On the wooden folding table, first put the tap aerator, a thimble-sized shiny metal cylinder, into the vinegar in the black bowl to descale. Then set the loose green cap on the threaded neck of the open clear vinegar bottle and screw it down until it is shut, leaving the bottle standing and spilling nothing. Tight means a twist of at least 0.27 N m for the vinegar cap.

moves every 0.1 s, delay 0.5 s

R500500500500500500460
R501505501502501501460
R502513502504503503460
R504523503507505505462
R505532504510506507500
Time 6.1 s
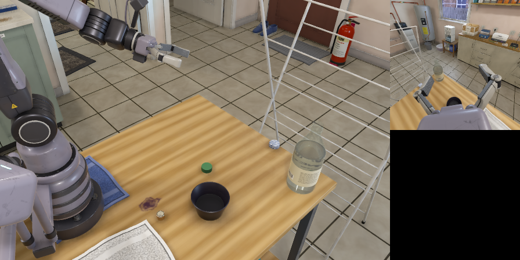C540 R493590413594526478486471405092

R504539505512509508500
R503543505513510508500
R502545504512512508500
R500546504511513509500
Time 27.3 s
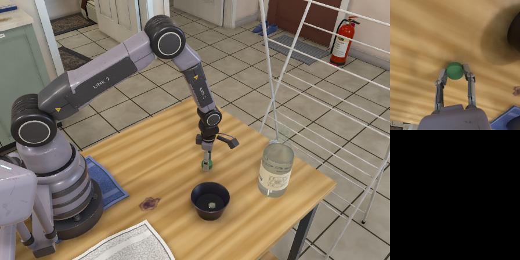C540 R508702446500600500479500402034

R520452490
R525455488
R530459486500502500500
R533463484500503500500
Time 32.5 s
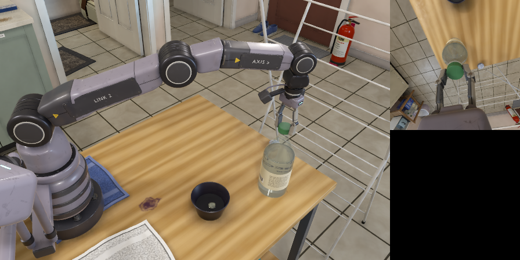C540 R558648426501600500446501584034

R499513500500556502500
R499514500500555502500
R500514500500556502500
R500514500500557502500
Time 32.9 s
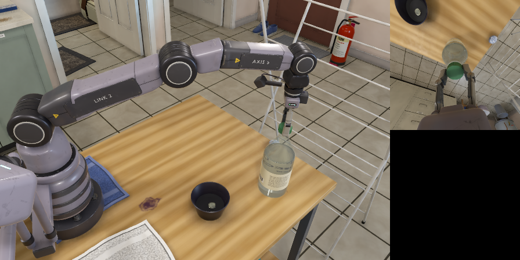C540 R558648426501600500524500597034

R499515500501554501500
R499515500501543501500
R500516500500531502500
R500516499500521502500
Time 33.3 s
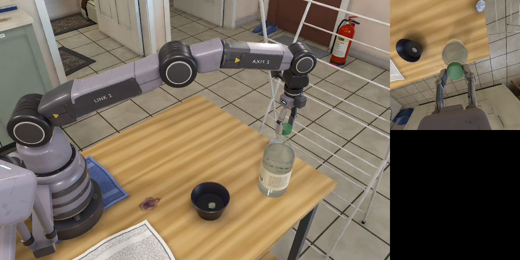C540 R558648426501600499587499549034

R499517499501514501500
R499517499500510501500
R499518499500508502500
R498518500500506502500
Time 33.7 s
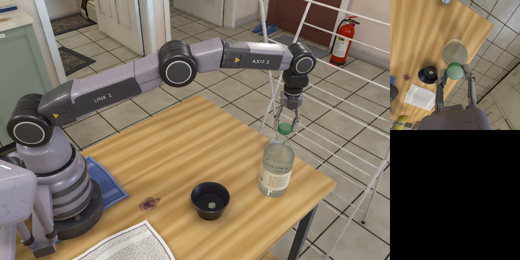C540 R559649426501600500598499481034

R498518500501504502500
R498518500501503502500
hold
hold
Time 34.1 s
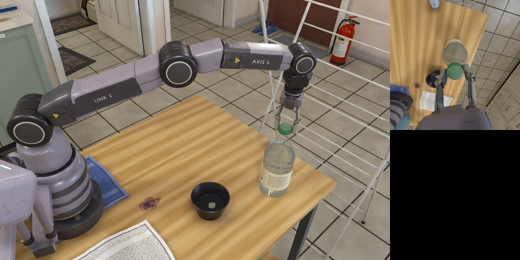C540 R559649426502600500593498463034

R498512501
R498507501
R498504501
R498501501500501502516
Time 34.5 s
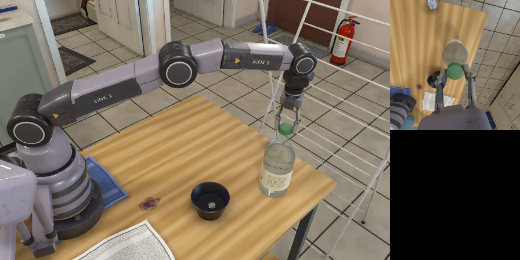C540 R559649426502600500592498460034

hold
hold
hold
hold
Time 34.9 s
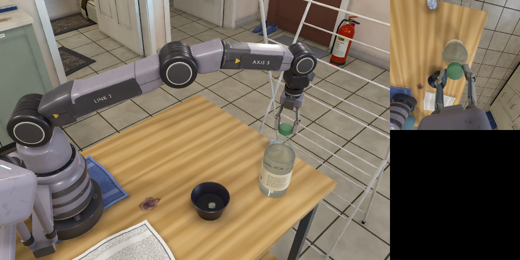C540 R559649425502600500591498459034

hold
R500499500501500500500
R500500500503501498500
R500501500505502496500
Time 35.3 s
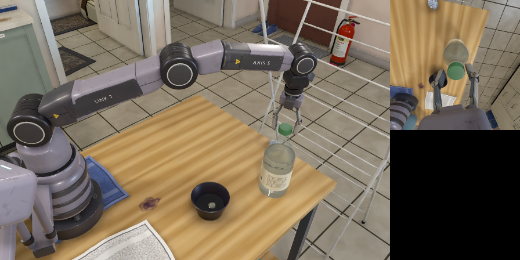C540 R558649426500600500591499458049

R500501500508504495500
R500501500511505493500
R500501500513505492500
R500501500513505491500
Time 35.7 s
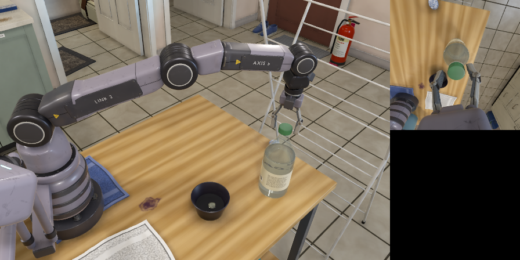C540 R558649426501600501591500458050

R500501499513506491500
R500501500514506491500
R500501500514506491500
R500501500513506491500
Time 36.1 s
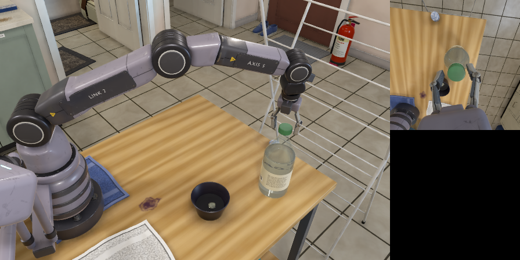C540 R558649426510599514588498453050

R500501499513506491500
R500501500514506491500
R500501500514506491500
R500500499513506491500
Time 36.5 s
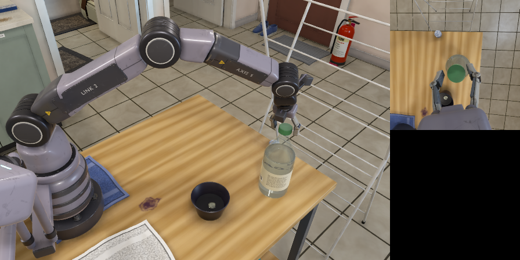C540 R559650426525592532584497445050

R500500499512506491500
R501501500511505492500
R501501500509503494500
R500500500506502496500
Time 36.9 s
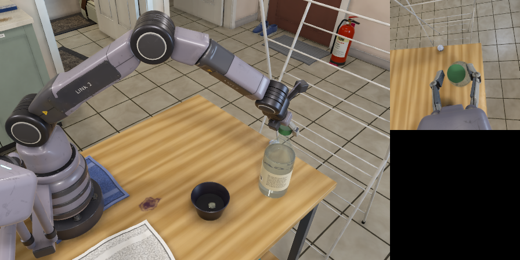C540 R558651426540579546578497437050

R500500500
hold
hold
R500500500500500500460
